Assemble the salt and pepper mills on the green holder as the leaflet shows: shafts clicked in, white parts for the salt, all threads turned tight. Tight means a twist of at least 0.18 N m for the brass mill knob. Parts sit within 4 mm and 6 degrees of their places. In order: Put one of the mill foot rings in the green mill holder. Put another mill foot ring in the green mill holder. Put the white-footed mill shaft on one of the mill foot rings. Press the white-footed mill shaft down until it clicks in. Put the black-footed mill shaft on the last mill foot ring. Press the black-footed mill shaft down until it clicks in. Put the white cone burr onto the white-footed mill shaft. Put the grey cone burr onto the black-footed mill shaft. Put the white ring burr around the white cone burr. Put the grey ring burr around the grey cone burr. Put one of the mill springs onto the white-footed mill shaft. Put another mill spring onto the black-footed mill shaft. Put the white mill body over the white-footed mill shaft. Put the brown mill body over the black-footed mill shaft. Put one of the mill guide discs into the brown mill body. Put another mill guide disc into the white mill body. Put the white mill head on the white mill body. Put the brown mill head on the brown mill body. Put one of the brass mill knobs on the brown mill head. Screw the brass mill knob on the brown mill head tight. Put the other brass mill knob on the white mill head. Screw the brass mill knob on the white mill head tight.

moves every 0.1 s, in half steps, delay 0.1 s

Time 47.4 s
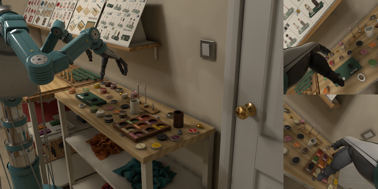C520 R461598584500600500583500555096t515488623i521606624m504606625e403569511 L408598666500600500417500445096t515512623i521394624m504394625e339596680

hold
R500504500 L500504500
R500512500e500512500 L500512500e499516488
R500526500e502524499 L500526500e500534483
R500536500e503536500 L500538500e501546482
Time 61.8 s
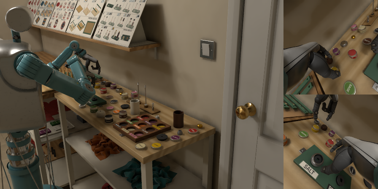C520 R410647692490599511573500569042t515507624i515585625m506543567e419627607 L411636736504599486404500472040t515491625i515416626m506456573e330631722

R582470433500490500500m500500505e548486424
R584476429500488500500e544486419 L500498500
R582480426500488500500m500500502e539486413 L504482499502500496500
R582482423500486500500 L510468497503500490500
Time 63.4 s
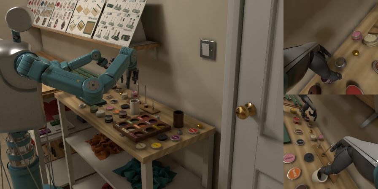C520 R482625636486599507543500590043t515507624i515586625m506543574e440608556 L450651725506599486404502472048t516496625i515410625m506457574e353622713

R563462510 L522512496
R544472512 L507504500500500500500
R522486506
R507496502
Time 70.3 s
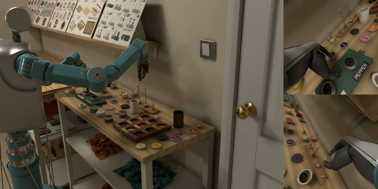C520 R494618638487599506540500592014t516526624i515566625m506544573e445599568 L419647688505599484405500470042t515492624i515414625m506457571e335634716

Ri500502500 L492500619490488497500m500500502
L492498619490486497500
Rt500501500 L491498617489486496500
L491498617489484496500
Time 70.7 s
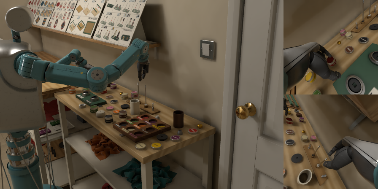C520 R494618638487599506540500592015t515526625i515567625m506544575e445599568 L417646712508597477408499462042t515493624i515414625m506457574e325631724

R508500501 L491500617491484494500
R516504505 L492500616491486494500
R523518510 L491500614491486494500
R524530515 L491500614492488493500
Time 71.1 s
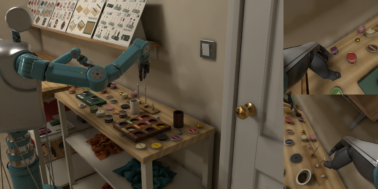C520 R496619638487599506540500592014t515526625i515567625m506544575e445598569 L415646737515595471412499452042t515493624i515414625m506457574e320628729

R519534516 L492502612494490495500
R514530515 L492502606495492496500
R507518510 L495500586
L495498564
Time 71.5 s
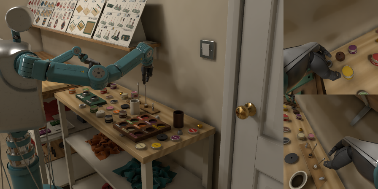C520 R500625641486599506540500592014t515526625i515567625m506544575e445598575 L413646760520592467416499446042t515493624i515414625m506457574e321622733

L498498534
hold
hold
L500500500500498500500
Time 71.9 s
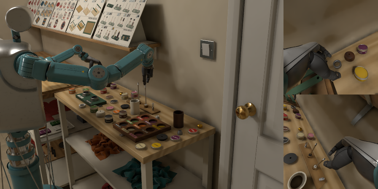C520 R500626642487599506540500592014t515526625i515567625m506544575e445598575 L413646769521592467416499446042t515493624i515414625m506457574e324619734

hold
hold
R498516501t500502500i500498500
R497532502t500506499i500496499m500500499
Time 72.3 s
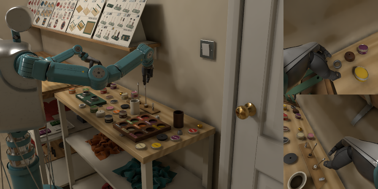C520 R500626642487599506540500592014t515526625i515567625m506544575e445598575 L413646769521592467417499445042t515493624i515414625m506457574e323619734

R495540504t500504500i500498500m500500499
R495538504t500502500i500499500
R495534504t500505499i500495499m500500499
R497524502t500501500i500499500m500500501
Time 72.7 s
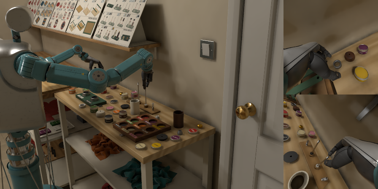C520 R499633642487599506540500592008t515531625i515565625m506544574e444602574 L413646769521592467417499445042t515493624i515414625m506457574e323619734

R498512501t500504499i500497499m499500500
R498504501t500498500i500501500m500500501
hold
Ri500501501
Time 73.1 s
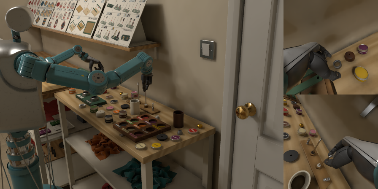C520 R499636643487599506540500592004t515534624i516562624m506543574e443604574 L413646769521592467417499445042t515493624i515414625m506457574e323619734

hold
Rt500504500i500497500
R500502500i500495500
Rt500504500
Rt500504500i500496500
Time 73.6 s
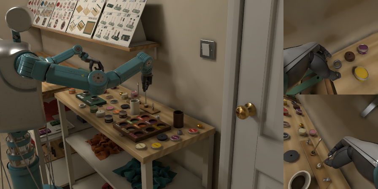C520 R499636643487599506540500592003t515534624i516560625m506543574e443604574 L413646769521592467417499445042t515493624i515414625m506457574e323619734

Ri501495500
Rt500503500i501495500
Rt500504500i501495500
Rt500502499i500498499
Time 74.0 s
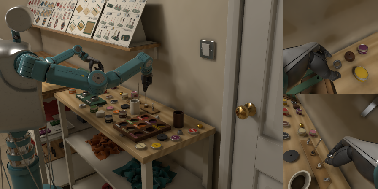C520 R499637643487599506540500592000t515537624i516556626m506543574e443604574 L413646769521592467417499445042t515493624i515414625m506457574e323619734

Rt500504498i500496498m500500497
hold
R500492500t501506499i501494499m500500497
R500476500m500500497
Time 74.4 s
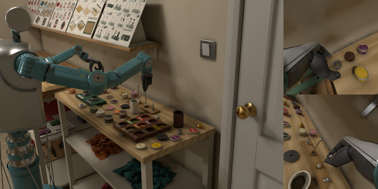C520 R499637643487599506540500592000t515538624i516555625m506544572e443604574 L413646769521592467417499445042t515493624i515414625m506457574e323619734

R496464498503500500500
R488458494508502497500m500500497
R467460490512502493500
R442470489515502494500e485530424
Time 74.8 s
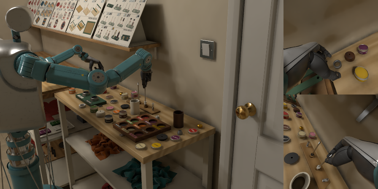C520 R498630642488599508541497591000t515538625i516555626m506544569e443603572 L413646769521592467417499445042t515493624i515414625m506457574e323619734

R418480494516502495500
R402490506516502495500
R396494521514502495500
R397496536508502497500
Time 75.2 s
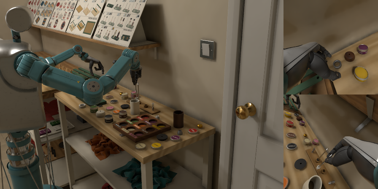C520 R482625642493598520542485589000t515538625i516555626m507544568e439610556 L413646769521592467417499445042t515493624i515414625m506457574e323619734

R402496546504502499500
R407496556 L500502500
R411496562
R415494567497498502500
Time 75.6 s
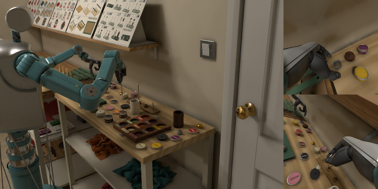C520 R461625651495597524543481588000t515538625i516555626m507544568e437615555 L413646769521592467417499445042t515493624i515414625m506457574e323619734

R416496568494498505500
R416494571492500506500
R417494573491500504500
R420496573491500504500
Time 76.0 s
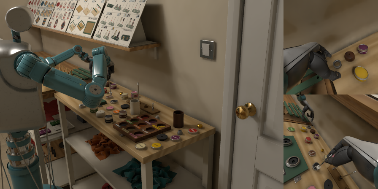C520 R443624665492598520543485589000t515538625i516555626m507544568e438617571 L413646769521592467417499445042t515493624i515414625m506457574e323619734

R421498572491498504500
R419498572491498504500
R417498570491500504500
R417500570492500503500
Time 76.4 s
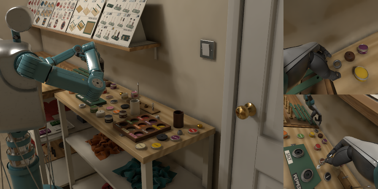C520 R426623680489599513543493590000t515538625i516555626m507544568e436615591 L413646769521592467417499445042t515493624i515414625m506457574e323619734

R421506565492500503500
R427510555
R441516542497498502500
R461520527
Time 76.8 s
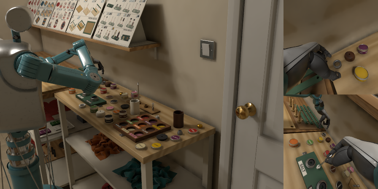C520 R409624693487599507543499590000t515538625i516555626m507544568e428613608 L413646769521592467417499445042t515493624i515414625m506457574e323619734

R478518514
R491510504
hold
hold
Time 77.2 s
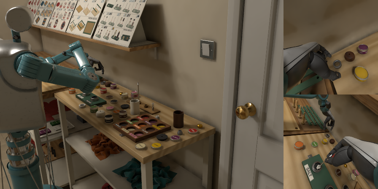C520 R403627697486599506543500590000t515538625i516555626m507544568e425614612 L413646769521592467417499445042t515493624i515414625m506457574e323619734

R502504503
R503508508
R503512508
R503512508
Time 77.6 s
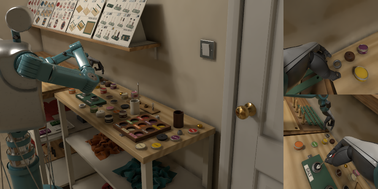C520 R404628698486599506543500590000t515538625i516555626m507544568e425615612 L413646769521592467417499445042t515493624i515414625m506457574e323619734

R504512505
R501512502
R499514498
R498512497e504502495
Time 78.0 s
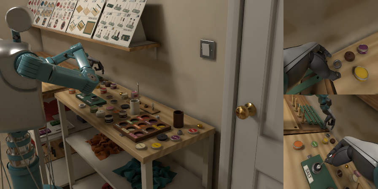C520 R404631699486599506543500590000t515538625i516555626m507544568e424616612 L413646769521592467417499445042t515493624i515414625m506457574e323619734

R497512492
R496512491
hold
hold
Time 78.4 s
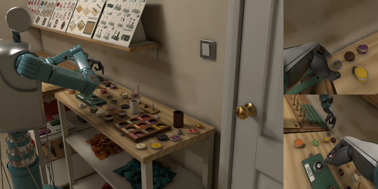C520 R403634697486599507543500590000t515538625i516555626m507544568e425617610 L413646769521592467417499445042t515493624i515414625m506457574e323619734

hold
R502502499t501504499i501496499
Rt500501500i500499500
R500500500t500499500i500501500
Rt500499500i500501500
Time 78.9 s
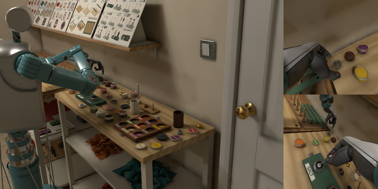C520 R403634697486599507543500590000t516538625i516555626m506544568e425617610 L413646769521592467417499445042t515493624i515414625m506457574e323619734

Rt500498500i500502500
Rt500497500i499503500
Rt500495500i499506500m500500501
R500502500499502498500t500490500i499510499m500500502
